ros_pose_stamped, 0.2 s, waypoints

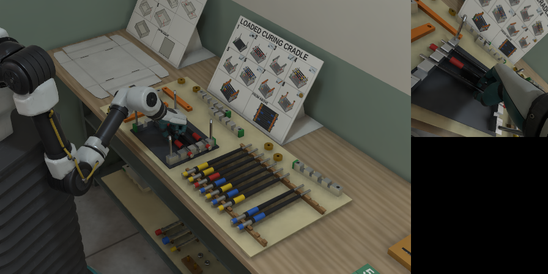R 437 -307 36, 0 0 -100, 90 -43 0, 3, tips 15 34 124, 16 58 125, 7 45 63, -10 42 56, -22 42 51. Base. Camera -809 -1145 1138, 70 40 -59, 50 -87 0
pose: {position: {x: 0.4368, y: -0.3071, z: 0.0361}, orientation: {x: -0.846, y: -0.533, z: -0.002, w: 0.001}}
gripper: {position: 0.0025}
thumb: {thumb_x: 0.0153, thumb_y: 0.0341, thumb_z: 0.1237}
index: {index_x: 0.0159, index_y: 0.0581, index_z: 0.1251}
middle: {middle_x: 0.0067, middle_y: 0.0451, middle_z: 0.0626}
ring: {ring_x: -0.0104, ring_y: 0.0424, ring_z: 0.0561}
little: {little_x: -0.0220, little_y: 0.0419, little_z: 0.0506}
base: {forward: 0.0000, left: 0.0000, turn_left: 0.000}

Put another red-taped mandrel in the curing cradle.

pose: {position: {x: 0.4365, y: -0.3071, z: 0.0347}, orientation: {x: -0.843, y: -0.537, z: 0.000, w: 0.001}}
gripper: {position: 0.0000}
thumb: {thumb_x: 0.0143, thumb_y: 0.0341, thumb_z: 0.1237}
index: {index_x: 0.0159, index_y: 0.0581, index_z: 0.1261}
middle: {middle_x: 0.0067, middle_y: 0.0451, middle_z: 0.0625}
ring: {ring_x: -0.0101, ring_y: 0.0422, ring_z: 0.0564}
little: {little_x: -0.0215, little_y: 0.0415, little_z: 0.0510}
base: {forward: -0.0004, left: 0.0004, turn_left: 0.001}
